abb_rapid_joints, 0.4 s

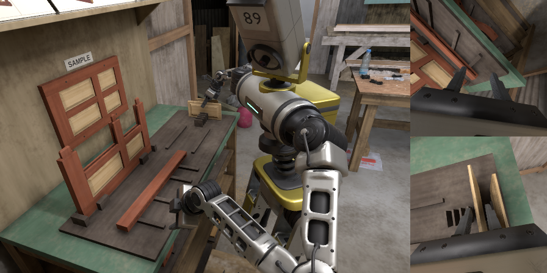R joints 96 141 -110 88 -82 43 -23, 78 -717 929, 43 -31 -85, -58 -82 0, 30. L joints 37 49 -57 128 -131 62 -120, 393 76 941, 38 -51 -77, 24 86 -45, 54. Torso joints 466. Base. Camera 423 644 1548, -21 -83 -51, -96 27 -5
T_ROB_R: MoveAbsJ [96.3,141.1,-110.3,87.8,-81.9,43.1,-23.4], vmax, fine, tool0;
T_ROB_R: g_MoveTo 30.5;
T_ROB_L: MoveAbsJ [37.2,49.5,-57.5,128.4,-131.3,61.5,-120.3], vmax, fine, tool0;
T_ROB_L: g_MoveTo 54.4;
Set_torso [466.1];
Set_base [0.0,0.0,0.0];

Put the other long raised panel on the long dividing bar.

T_ROB_R: MoveAbsJ [99.3,139.1,-113.2,85.1,-83.3,42.1,-23.5], vmax, fine, tool0;
T_ROB_R: g_MoveTo 0.5;
T_ROB_L: MoveAbsJ [37.1,49.5,-57.5,128.3,-131.4,61.4,-120.4], vmax, fine, tool0;
Set_torso [466.9];
Set_base [-0.2,-0.1,0.0];
